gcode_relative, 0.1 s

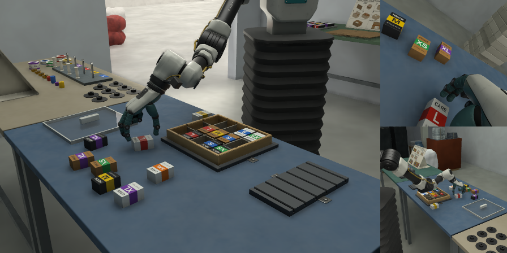R 516 -583 46, 0 1 -100, 31 -95 -1, 70, tips 15 4 125, 23 89 126, 7 90 125, -10 40 66, -21 39 59. Base. Camera 1587 -488 499, -93 4 -38, 5 100 -2

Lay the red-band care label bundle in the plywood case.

G91 G1 X0.5 Y0.1 Z-1.6 A0.0 B0.0 C0.0 S70.6
